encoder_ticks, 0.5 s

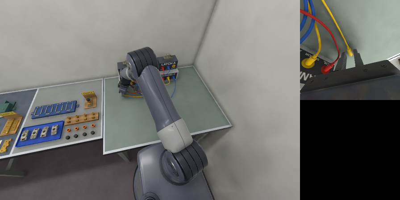R joints -17 64 66 17 42 -61, 612 221 25, 10 24 -97, -91 41 1, 24. Torso joints 538. Base. Camera 13 140 753, 56 -12 -82, -20 -98 0
1849,2778,2793,2244,2524,1359,24,538,0,0,2048

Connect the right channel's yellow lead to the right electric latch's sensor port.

1849,2793,2789,2247,2513,1355,24,538,0,0,2048
